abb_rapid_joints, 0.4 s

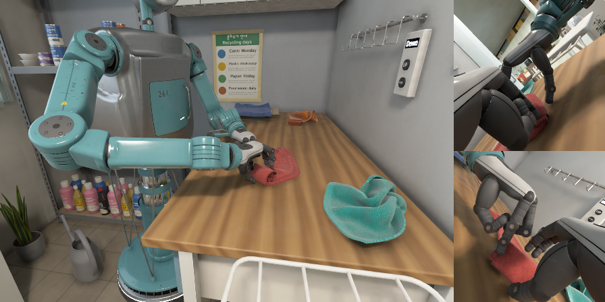R joints 46 46 -55 91 117 -32 -67, 529 -118 873, 23 49 -84, 35 76 54, 55, tips 14 12 124, 21 82 125, 4 83 125. L joints 28 10 -51 103 1 -39 22, 492 -90 868, 42 -37 -83, -63 54 -56, 0, tips 21 -44 80, 17 -47 124, 6 -43 74. Torso joints 292. Base. Camera 707 -697 1163, -41 84 -36, 90 43 -2
T_ROB_R: MoveAbsJ [46.2,45.8,-54.8,90.7,117.0,-32.3,-67.2], vmax, fine, tool0;
T_ROB_R: g_MoveTo 55.4;
T_ROB_R: Set_thumb [14.4,12.0,124.0];
T_ROB_R: Set_index [21.3,82.1,125.2];
T_ROB_R: Set_middle [3.7,82.7,125.4];
T_ROB_L: MoveAbsJ [28.0,9.6,-51.2,102.7,0.7,-38.7,22.3], vmax, fine, tool0;
T_ROB_L: g_MoveTo 0.0;
T_ROB_L: Set_thumb [20.9,-44.4,80.1];
T_ROB_L: Set_index [17.3,-47.0,124.3];
T_ROB_L: Set_middle [6.4,-43.3,73.8];
Set_torso [292.1];
Set_base [0.0,0.0,0.0];

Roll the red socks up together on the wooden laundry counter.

T_ROB_R: MoveAbsJ [45.9,45.4,-54.6,90.2,117.4,-32.4,-67.6], vmax, fine, tool0;
T_ROB_R: g_MoveTo 34.0;
T_ROB_R: Set_thumb [14.7,24.6,124.5];
T_ROB_R: Set_index [21.3,69.8,125.2];
T_ROB_R: Set_middle [3.7,70.3,125.4];
T_ROB_L: Set_thumb [20.9,-44.5,80.2];
T_ROB_L: Set_index [17.0,-47.7,124.8];
T_ROB_L: Set_middle [6.4,-43.3,73.7];
Set_base [0.1,0.0,0.0];
